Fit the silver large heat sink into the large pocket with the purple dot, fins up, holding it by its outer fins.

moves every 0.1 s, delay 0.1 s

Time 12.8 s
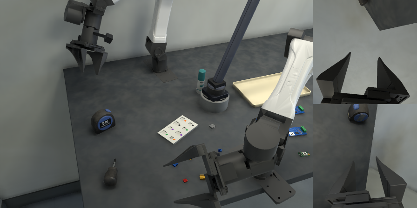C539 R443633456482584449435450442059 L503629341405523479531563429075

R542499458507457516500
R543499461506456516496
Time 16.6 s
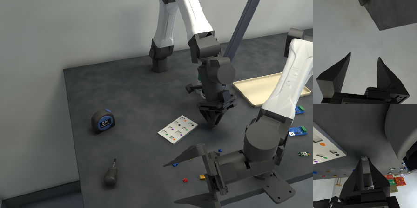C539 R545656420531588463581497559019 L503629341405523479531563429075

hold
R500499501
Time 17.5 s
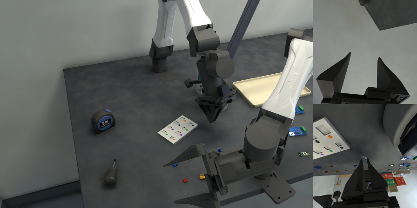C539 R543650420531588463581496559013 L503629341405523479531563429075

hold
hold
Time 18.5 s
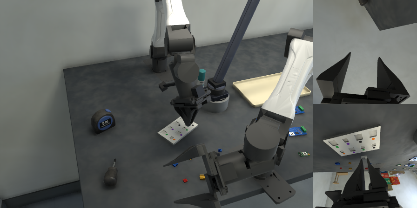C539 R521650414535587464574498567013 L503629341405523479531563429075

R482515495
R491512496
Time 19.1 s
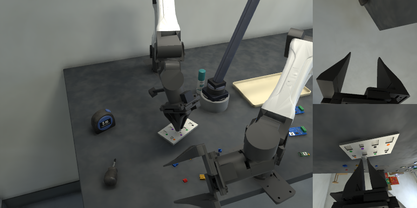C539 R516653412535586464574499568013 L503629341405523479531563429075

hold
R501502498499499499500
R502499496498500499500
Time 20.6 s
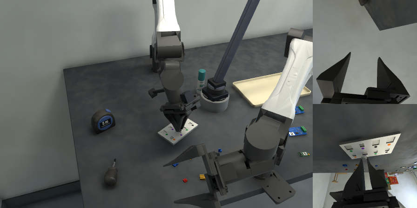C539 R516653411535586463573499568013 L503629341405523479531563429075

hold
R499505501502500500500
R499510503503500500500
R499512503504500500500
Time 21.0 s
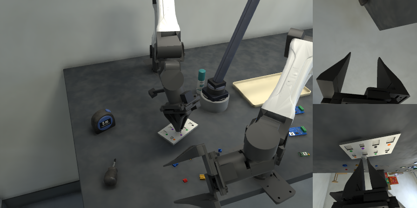C539 R516653412535586464573499568013 L503629341405523479531563429075

R499512503
R499511502503500500500
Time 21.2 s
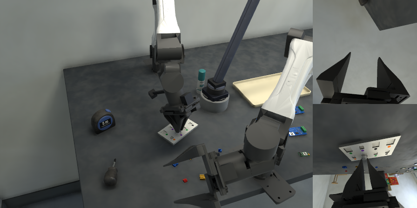C539 R516655412535587465573498568013 L503629341405523479531563429075

R499510502
R499509501502500500500
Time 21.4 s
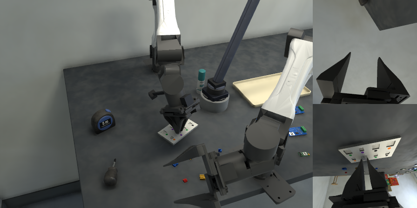C539 R516656412535587466573497568013 L503629341405523479531563429075

hold
R499506501
hold
R499505501
R499501500500500500500
R499498500499500500507
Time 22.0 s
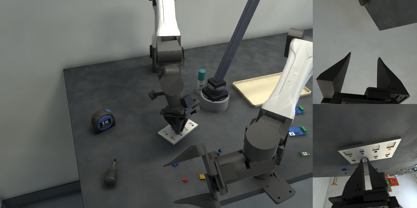C539 R516656412535587466573497568013 L503629341405523479531563429075

R499501500500500500500
R499504501501500500500
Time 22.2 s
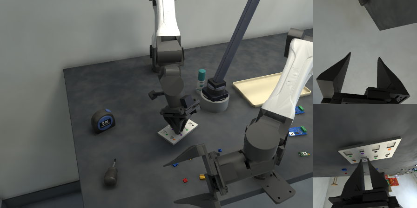C539 R516656412535587466573497568020 L503629341405523479531563429075

R498496500500500500500
R497485499499500500516
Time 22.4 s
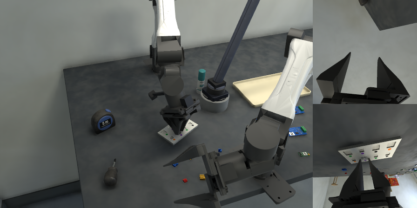C539 R516656412535587466573497568020 L503629341405523479531563429075

R496474500
R496462500
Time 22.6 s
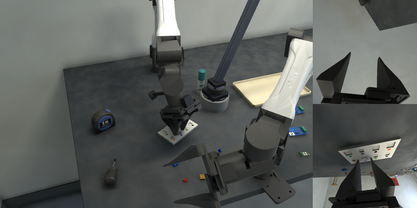C539 R516655413535588467573496568036 L503629341405523479531563429075

R495455501497500499500
R495455502
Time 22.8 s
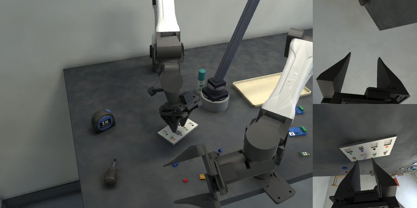C539 R515651413535588467573496568036 L503629341405523479531563429075

R496466502
hold
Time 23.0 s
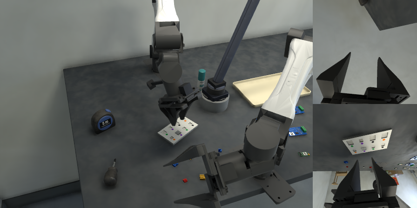C539 R514644414535587466573497568036 L503629341405523479531563429075

hold
hold
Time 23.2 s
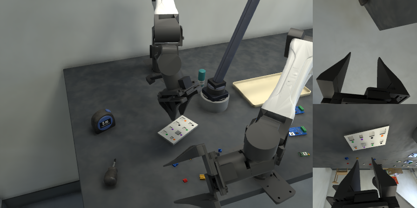C539 R514641414535587466573497568036 L503629341405523479531563429075

hold
hold
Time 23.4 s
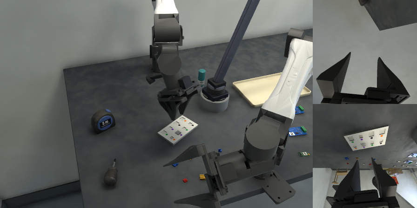C539 R514641414535587466573497568036 L503629341405523479531563429075

hold
R499493499
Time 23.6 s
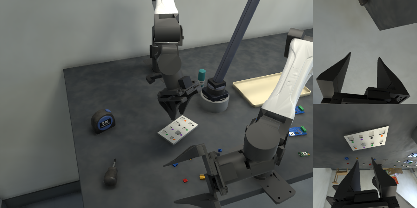C539 R514641414535587466573497568036 L503629341405523479531563429075

hold
hold
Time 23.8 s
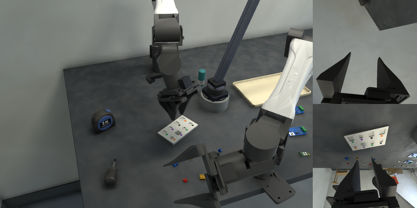C539 R514641414535587466574497568036 L503629341405523479531563429075

hold
hold
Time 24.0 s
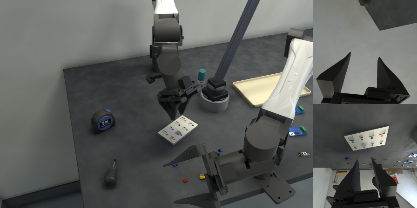C539 R514641414535587466574497568036 L503629341405523479531563429075

done
